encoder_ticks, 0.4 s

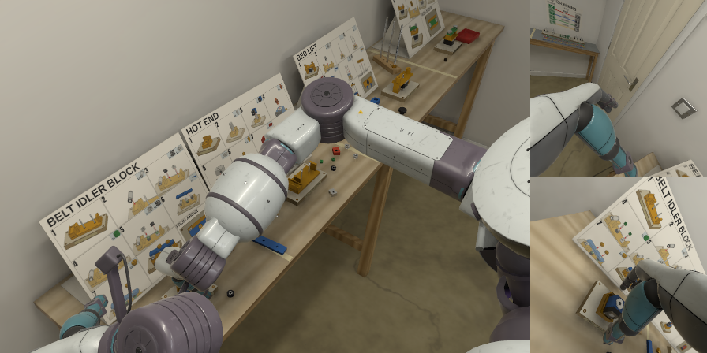R joints 123 20 -110 100 55 -93 91, 753 -29 67, -8 -34 -94, 97 -25 1, 64, tips 21 1 155, 21 116 156, 8 55 92. L joints 78 50 -11 129 41 -110 116, 697 343 424, 66 -44 -61, -42 -89 19, 119, tips 21 13 152, 30 -130 154, 6 -130 154. Torso joints 422. Base. Camera 294 543 1017, 31 -69 -65, -91 -41 0
3447,2279,792,3184,2670,994,3088,64,21,1,155,21,116,156,8,55,92,2930,2621,1924,3512,2516,793,3369,119,21,13,152,30,-130,154,6,-130,154,422,0,0,2048

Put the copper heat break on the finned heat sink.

3447,2279,792,3184,2670,994,3088,85,21,-14,152,21,129,153,8,55,93,2930,2621,1924,3512,2516,793,3369,119,21,13,152,30,-130,154,6,-130,154,422,0,0,2048
